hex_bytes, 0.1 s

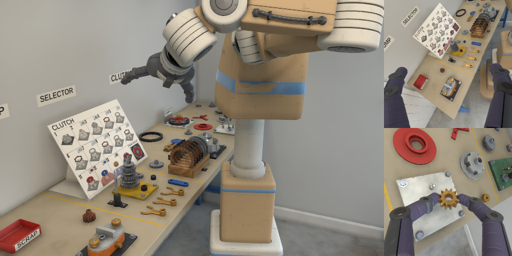R 206 550 1845, -18 72 67, 66 -42 62, 25, tips 0 -20 146, 0 22 146. L -76 168 758, -31 53 79, 94 32 15, 126, tips 0 75 146, 0 -74 147. Base. Camera 1511, 0 32 95, 100 0 0

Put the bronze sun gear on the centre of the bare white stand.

80180C81778385A923EAB800800800800800800800800800800800800000800800800800800800800800800
